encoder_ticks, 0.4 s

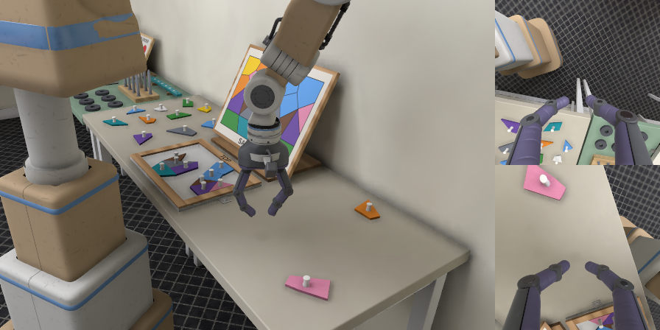R joints 65 97 -125 131 -36 -32 -15, 89 -449 79, 0 -1 -100, -53 85 -1, 23, tips 0 -20 146, 0 20 146. L joints 104 70 -124 123 -70 -7 35, 270 410 172, 0 0 -100, 26 97 0, 25, tips 0 21 146, 0 -21 146. Torso joints 642. Base. Camera -551 -731 528, 80 39 -45, 45 -89 2
2789,3151,625,3535,1636,1681,1872,23,0,-20,146,0,20,146,3232,2844,635,3448,1253,1966,2449,25,0,21,146,0,-21,146,642,0,0,2048

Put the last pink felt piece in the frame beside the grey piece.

2767,3298,596,3384,1736,1867,1673,23,0,-20,146,0,20,146,3233,2843,636,3447,1253,1967,2450,25,0,21,146,0,-21,147,642,0,0,2048
